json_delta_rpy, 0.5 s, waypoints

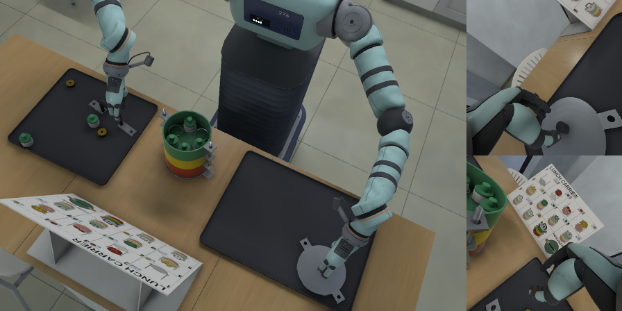R 594 -263 152, 1 1 -100, 98 20 1, 17, tips 13 19 104, 13 60 105, 5 37 62. L 716 406 64, 0 0 -100, -98 17 0, 30, tips 13 -18 104, 20 -61 105, 5 -61 105. Base. Camera 1118 222 1125, -48 -13 -87, -40 91 8

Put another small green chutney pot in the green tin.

{"right": {"position": {"x": -6.4, "y": -108.0, "z": -32.9}, "rotation": {"roll": -0.4, "pitch": 0.3, "yaw": -9.2}, "thumb": {"thumb_x": 0.1, "thumb_y": -0.2, "thumb_z": 0.0}, "index": {"index_x": -0.5, "index_y": 0.2, "index_z": 0.0}, "middle": {"middle_x": -0.1, "middle_y": 0.1, "middle_z": 0.3}}, "left": {"position": {"x": -0.1, "y": -0.5, "z": -0.3}, "thumb": {"thumb_x": -0.2, "thumb_y": 0.2, "thumb_z": 0.1}, "index": {"index_x": -0.1, "index_y": 0.5, "index_z": 0.2}}, "base": {"forward": -0.1, "left": -0.1, "turn_left": 0.0}}
